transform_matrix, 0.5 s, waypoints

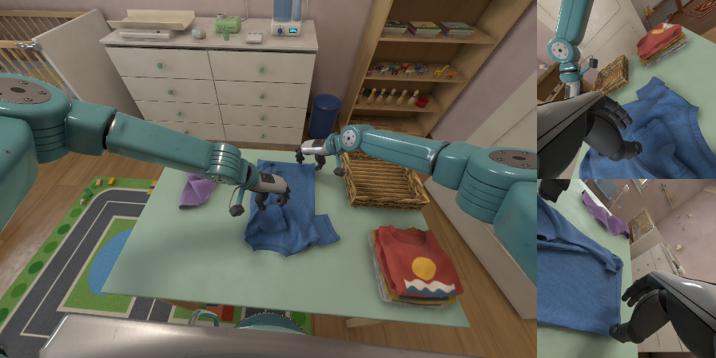R 631 -93 842, 20 -4 -98, 46 89 6, 45, tips 15 17 124, 21 77 126, 4 77 126. L 437 23 872, -1 0 -100, -44 90 0, 34, tips 15 -22 125, 21 -71 126, 4 -71 125. Base. Camera 135 7 1379, 61 5 -79, 9 -100 0
right matrix: -0.868 0.457 0.196 0.631 0.459 0.888 -0.038 -0.093 -0.192 0.057 -0.980 0.842; gripper: 0.045; thumb: 0.015 0.017 0.124; index: 0.021 0.077 0.126; middle: 0.004 0.077 0.126
left matrix: -0.899 -0.439 -0.005 0.437 -0.439 0.899 0.002 0.023 0.004 0.004 -1.000 0.872; gripper: 0.034; thumb: 0.015 -0.022 0.125; index: 0.021 -0.071 0.126; middle: 0.004 -0.071 0.125
base: 0.000 0.000 0.000

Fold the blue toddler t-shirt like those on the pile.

right matrix: -0.868 0.457 0.196 0.637 0.459 0.888 -0.037 -0.091 -0.191 0.058 -0.980 0.832; thumb: 0.015 0.016 0.124; index: 0.021 0.076 0.126
left matrix: -0.940 -0.341 -0.004 0.415 -0.341 0.940 0.004 -0.116 0.002 0.005 -1.000 0.844
